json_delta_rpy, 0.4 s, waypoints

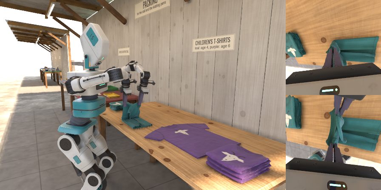R 289 111 145, -16 28 -95, 61 -73 -32, 5. L 394 196 143, -25 19 -95, 59 -75 -31, 5. Base. Camera 759 -1393 506, -20 96 -18, 98 21 0

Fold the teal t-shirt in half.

{"right": {"position": {"x": 26.7, "y": -33.8, "z": -15.5}, "rotation": {"roll": 4.4, "pitch": 2.8, "yaw": 0.1}, "grip": 0.02}, "left": {"position": {"x": 27.3, "y": -33.7, "z": -13.1}, "rotation": {"roll": 2.8, "pitch": 1.9, "yaw": -0.3}, "grip": 0.02}}
